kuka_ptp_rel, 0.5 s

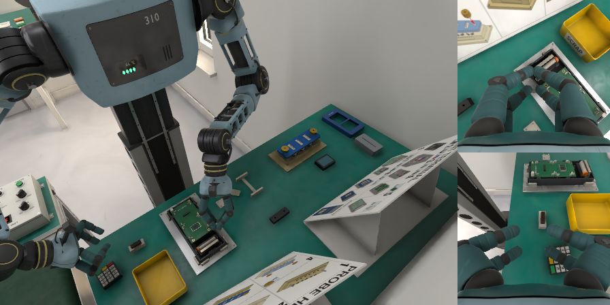R joints -39 46 13 102 100 -76 -17, 253 -291 65, 1 77 -64, 100 -2 0, 34, tips 19 -25 110, 19 25 110, -19 25 109, -19 -25 109. L joints 10 22 -57 111 7 -64 114, 393 -28 80, 46 -38 -80, -62 -78 1, 0, tips 19 6 130, 19 -7 130, -19 -10 132, -19 11 132. Torso joints 860. Base. Camera 726 -189 741, -57 37 -73, 60 80 -6

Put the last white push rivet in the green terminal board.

R: PTP_REL {A1 -0.02, A2 -0.01, A3 -0.01, A4 0.10, A5 -0.05, A6 0.05, A7 0.09}
R: GRIP(34.0)
L: PTP_REL {A1 -1.96, A2 -3.70, A3 -0.81, A4 -3.61, A5 -5.93, A6 0.52, A7 4.02}
